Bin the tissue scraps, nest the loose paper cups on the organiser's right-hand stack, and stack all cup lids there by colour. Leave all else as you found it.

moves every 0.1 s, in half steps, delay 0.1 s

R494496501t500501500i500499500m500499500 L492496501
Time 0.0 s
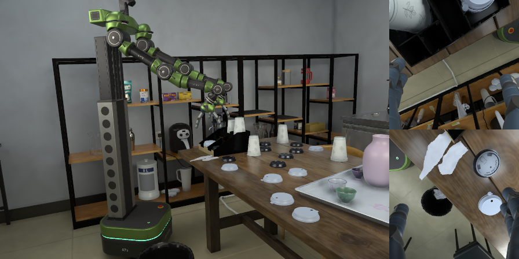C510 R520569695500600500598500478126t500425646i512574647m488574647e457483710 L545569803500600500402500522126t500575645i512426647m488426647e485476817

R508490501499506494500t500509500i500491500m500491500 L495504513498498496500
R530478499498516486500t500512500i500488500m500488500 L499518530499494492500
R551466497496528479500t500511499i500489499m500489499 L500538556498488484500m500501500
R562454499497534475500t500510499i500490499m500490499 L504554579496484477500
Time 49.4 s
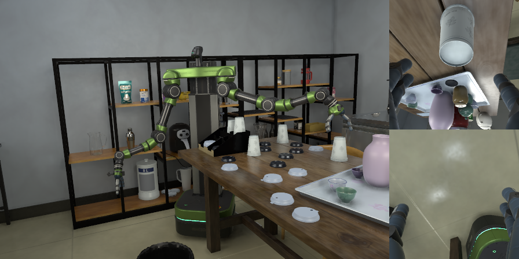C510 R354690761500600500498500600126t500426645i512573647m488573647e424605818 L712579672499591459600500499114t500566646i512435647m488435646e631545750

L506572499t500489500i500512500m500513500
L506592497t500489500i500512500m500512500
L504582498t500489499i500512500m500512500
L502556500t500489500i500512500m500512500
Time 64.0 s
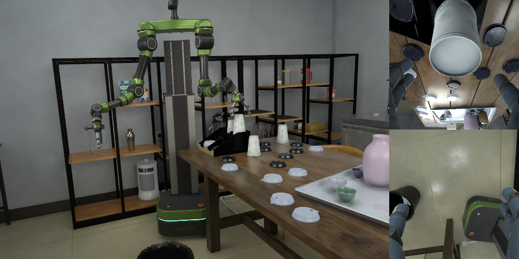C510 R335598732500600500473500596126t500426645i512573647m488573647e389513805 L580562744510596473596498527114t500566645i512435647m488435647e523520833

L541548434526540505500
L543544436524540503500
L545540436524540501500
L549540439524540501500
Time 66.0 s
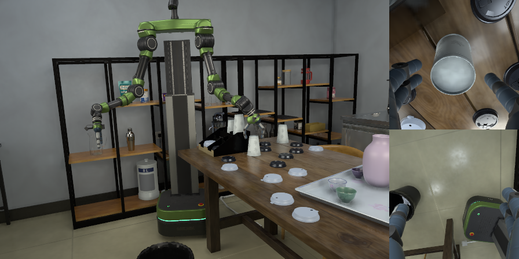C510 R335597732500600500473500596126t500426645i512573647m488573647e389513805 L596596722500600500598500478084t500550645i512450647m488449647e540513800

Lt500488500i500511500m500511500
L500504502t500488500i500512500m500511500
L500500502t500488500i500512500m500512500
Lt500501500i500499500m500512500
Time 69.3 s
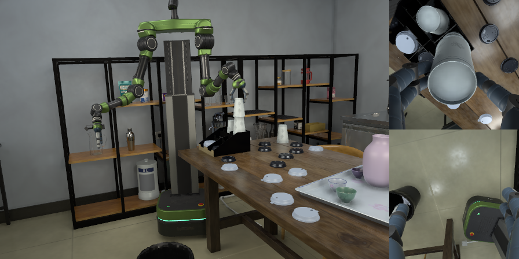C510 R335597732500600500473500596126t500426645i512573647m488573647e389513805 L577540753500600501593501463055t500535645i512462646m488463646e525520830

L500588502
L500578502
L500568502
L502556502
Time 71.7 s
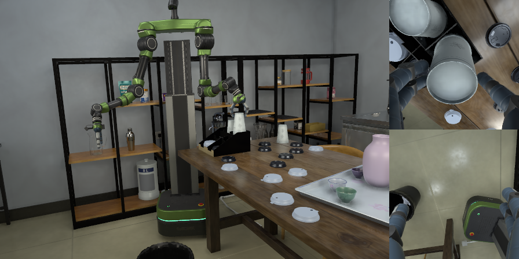C510 R335598732500600500473500596126t500426645i512573647m488573647e389513805 L577561753500600500593500463070t500543646i512455647m488456647e522520835

L566436539500490500500i500485499
L595460556500486500500t500509499
L612486566500484500500
L619512571500482500500
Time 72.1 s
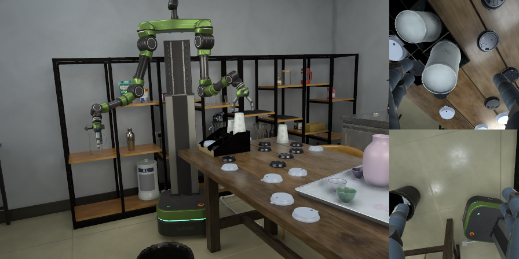C510 R335598732500600500473500596126t500426645i512573647m488573647e389513805 L586551758500600500595500468113t500566646i512435647m488435647e523520832

L621524571500482500500
L621530571500482498500
L621534571500482498500
L619536571500482498500
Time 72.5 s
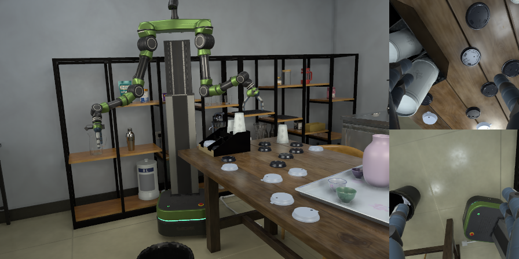C510 R335597732500600500473500596126t500426645i512573647m488573647e389513805 L606554770499600500597501478115t500566645i512435646m488435647e527520829

L619536571500482498500
L619536571500482498500
L621536571500482498500
L619536571500482498500
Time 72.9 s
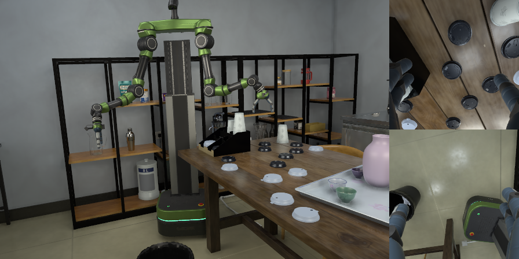C510 R335597732500600500473500596126t500426645i512573647m488573647e389513805 L627560781499600499599501488115t500566645i512435646m488435647e535519825

L619536571500482498500
L619536569500482498500
L619536569500484498500
L614540566502484498500
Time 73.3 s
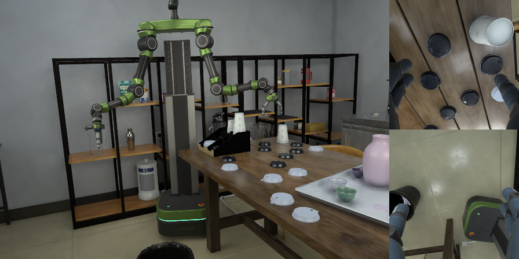C510 R335597732500600500473500596126t500426645i512573647m488573647e389513805 L647566793499600499600501499115t500566645i512435646m488434647e549516822

L602542561502486498500
L579546547500488498500
L557546534500492498500
L530534517
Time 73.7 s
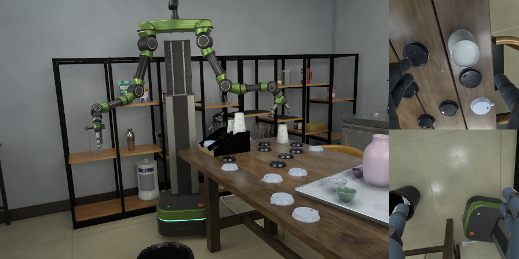C510 R335597732500600500473500596126t500426645i512573647m488573647e389513805 L665573803499600500600501507115t500566645i512435646m488434647e564511822

L513518509
L502506502500498498500
hold
hold
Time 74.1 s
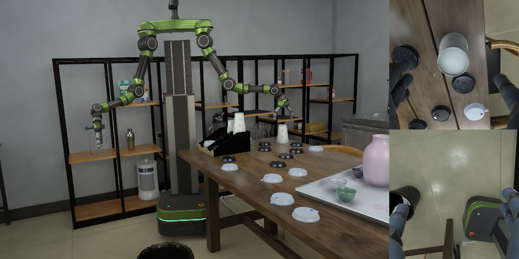C510 R335597732500600500473500596126t500426645i512573647m488573647e389513805 L669578806500600500600500509115t500566645i512435646m488434647e568509821

hold
L500538502t500491500i500509500m500507499
L498578502t500488500i500513500m500511499
L496596502t500488500i500513500m500511500
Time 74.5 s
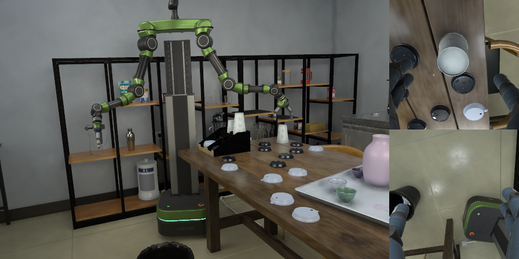C510 R335597732500600500473500596126t500426645i512573647m488573647e389513805 L669579805500600500600500510111t500564646i512437646m488436647e568509821

L498588500t500488500i500513500m500512500
L498560500t500488500i500513500m500513500
L498532502t500488500i500513500m500512500
L498512502t500488500i500512500m500512500
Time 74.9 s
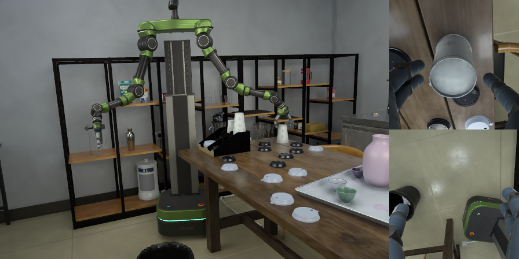C510 R335597732500600500473500596126t500426645i512573647m488573647e389513805 L669595805500600500600500510075t500546646i512456646m488454646e574505820

Lt500488500i500512500m500512500
Lt500488500i500511500m500512500
Lt500499500i500501500m500499500
Lt500496499i500504500m500501500
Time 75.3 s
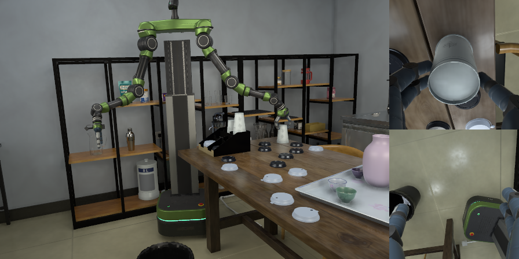C510 R335597732500600500473500596126t500426645i512573647m488573647e389513805 L669596805500600500600500510058t500538646i512463647m488464647e574505820

Lt500493498i500505499m500502499
Li500506499m500504499
Lt500493499i500507499m500505499
L496498502i500508499
hold
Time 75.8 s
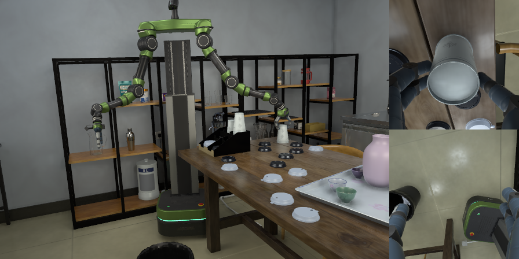C510 R335597732500600500473500596126t500426645i512573647m488573647e389513805 L669596805500600500600500510058t500538645i512462647m488463646e574505820

hold
hold
hold
L498470502
L496440500
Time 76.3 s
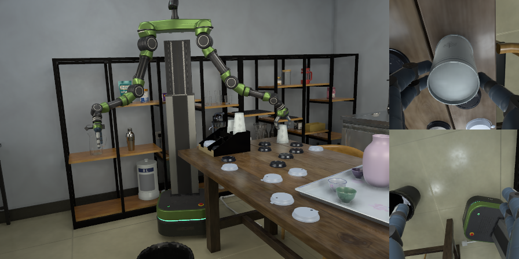C510 R335597732500600500473500596126t500426645i512573647m488573647e389513805 L668596805500600500600500510058t500538645i512462646m488463646e573506820

L479412490500504500500
L456402479500506500500
L431402464500510500500
L413406452500514500500
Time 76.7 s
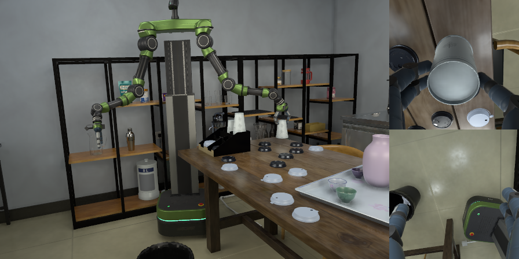C510 R335597732500600500473500596126t500426645i512573647m488573647e389513805 L666584803500600500600500508058t500538645i512462646m488463646e565510821

L401412447500516502500
L397416445500518502500
L397416445500518502500
L399416445500518502500
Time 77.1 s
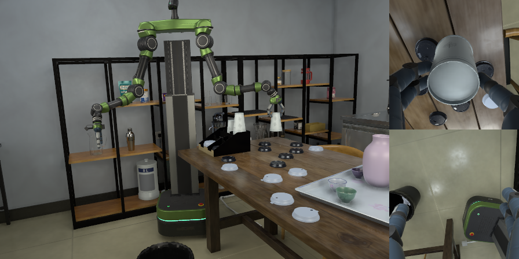C510 R335597732500600500473500596126t500426645i512573647m488573647e389513805 L650569795501600500600499500058t500538645i512462646m488463646e550516822

L399416445500516502500
L399418443500516502500
L398418443500516502500
L398418443500518502500
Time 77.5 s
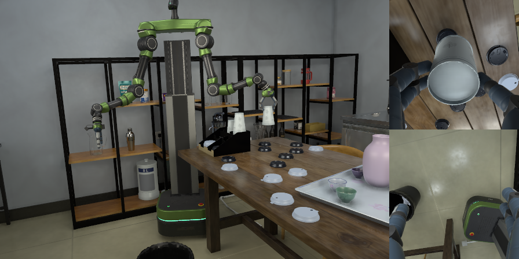C510 R335597732500600500473500596126t500426645i512573647m488573647e389513805 L633554785501600500599499490058t500538645i512462646m488463646e539518823

L397418445500518502500
L399416445500516502500
L399416445500516502500
L401418443500516502500
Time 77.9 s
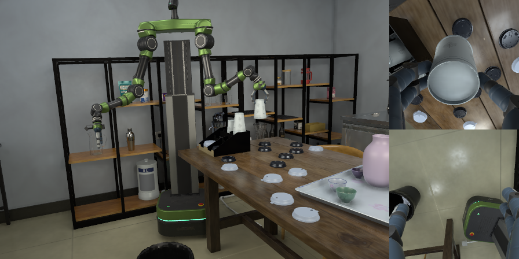C510 R335597732500600500473500596126t500426645i512573647m488573647e389513805 L616540775501600500598499480058t500538645i512462646m488463646e533519824

L401422443500518502500
L401428445500516502500
L403446445500516502500
L407466448500516502500
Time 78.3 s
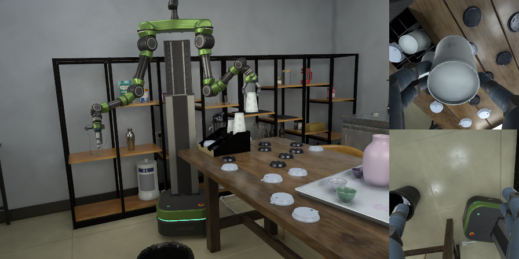C510 R335597732500600500473500596126t500426645i512573647m488573647e389513805 L599527766501600500596499470058t500538645i512462646m488463646e532519823

L415484453500514502500
L426494458500512502500
L439502465500510502500
L453510473500508502500
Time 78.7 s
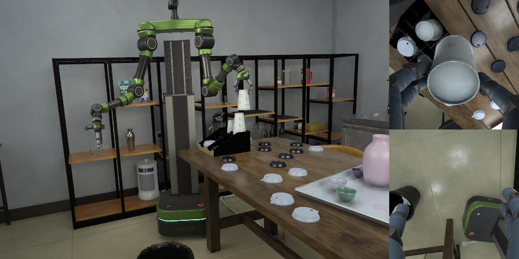C510 R335598732500600500473500596126t500426645i512573647m488573647e389513805 L584523757501600500593499462058t500538645i512462646m488463646e530519822

L468526482498506502500
L481540492
L492556497
L498568500
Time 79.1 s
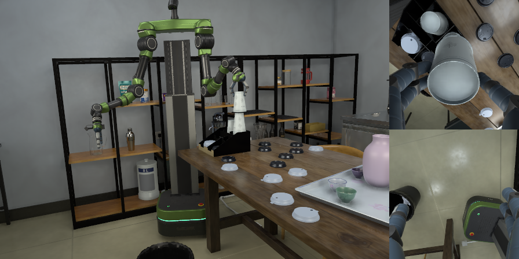C510 R335598732500600500473500596126t500426645i512573647m488573647e389513805 L577526753501600500591500459058t500538645i512462646m488463646e528519824

L500582502
L502590502
L502590502
L502584504
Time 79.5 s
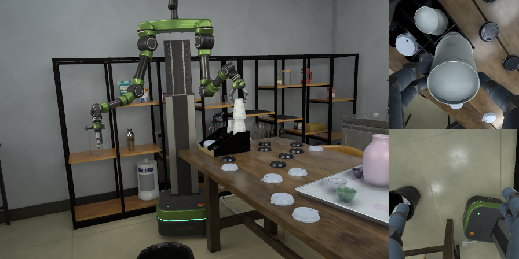C510 R335598732500600500473500596126t500426645i512573647m488573647e389513805 L577539753500600500591500459058t500538645i512462646m488463646e525520830

L500572504
L500562504
L502550502
L502538502
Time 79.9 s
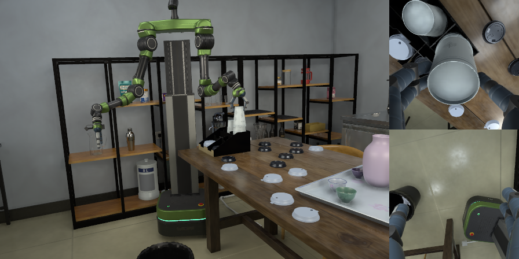C510 R335598732500600500473500596126t500426645i512573647m488573647e389513805 L577553753500600500591500459058t500538645i512462646m488463646e522520834

L502524502
hold
hold
hold
